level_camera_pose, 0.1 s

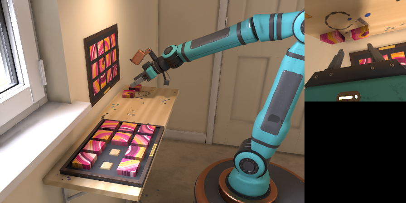R -82 468 1223, -80 59 12, -15 -1 -99, 72. Camera 1372, 0 42 91, 100 0 0
R480617556420559512485499401072

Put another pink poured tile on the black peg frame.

R480621569420559511486500401072
